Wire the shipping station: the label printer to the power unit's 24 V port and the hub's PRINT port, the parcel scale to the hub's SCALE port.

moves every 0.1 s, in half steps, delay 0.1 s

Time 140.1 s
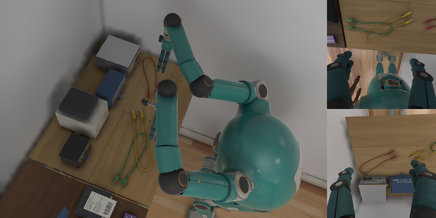C559 R525787492501600501469501405126t500425646i512574647m488574647e555746426 L518774398501600500531500595126t500575645i512426647m488426647e526732326

hold
B501502500
B504507500
B507513499
B510519499
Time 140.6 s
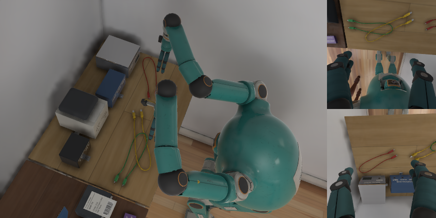C559 R524787491500600500469500405126t500425646i512574647m488574647e554746425 L517774397501600500531500595126t500575645i512426647m488426647e525732325

B513525499
B516530499
B518532498
B519534498
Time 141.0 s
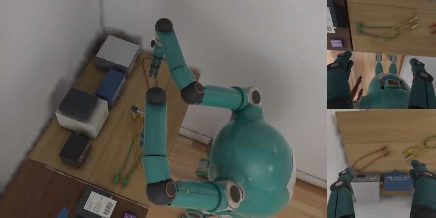C559 R515787482500600500468501405126t500425646i512574647m488574647e546745417 L507774388501600500531500595126t500575645i512426647m488426647e516732317

B518534499
B517532499
B516530499
B515527499
